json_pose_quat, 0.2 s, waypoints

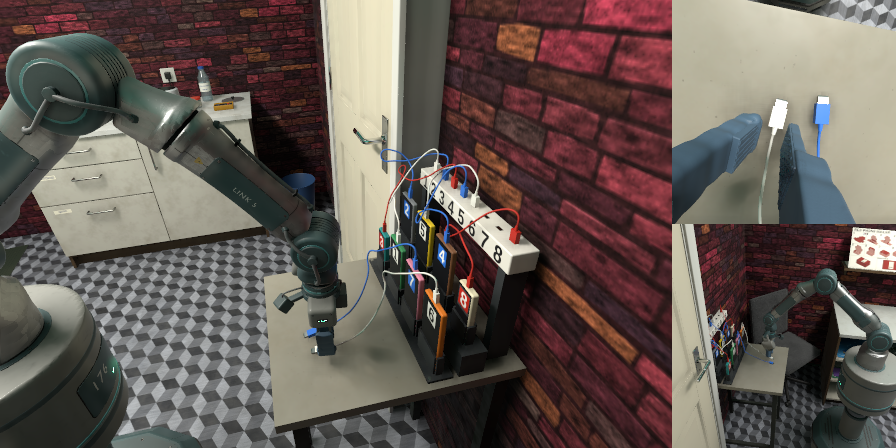R 621 -72 774, 1 11 -99, 17 98 11, 23. Base. Camera 559 -602 1360, 15 84 -52, 97 -22 -6
{"arm": {"position": [0.621, -0.072, 0.774], "rotation": [0.002, 0.083, 0.995, 0.055], "gripper": 0.023}, "base": [0.000, 0.000, 0.000]}

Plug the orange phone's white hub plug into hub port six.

{"arm": {"position": [0.620, -0.071, 0.768]}}
